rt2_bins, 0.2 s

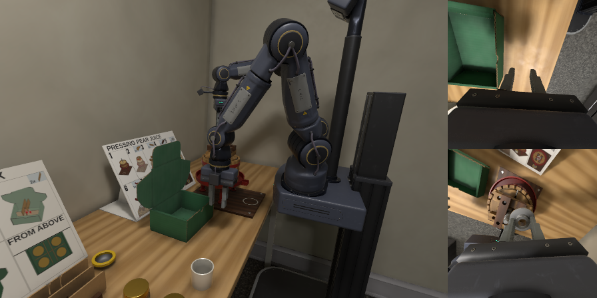R 457 26 327, 0 0 -100, 48 -88 0, 31. L 314 339 122, -1 0 -100, -100 -2 1, 32. Base. Camera 48 992 482, 35 -90 -24, -92 -38 6

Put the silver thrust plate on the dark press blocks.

0 109 147 128 128 128 131 254 128 128 128 128 128 128 180 128 128 128
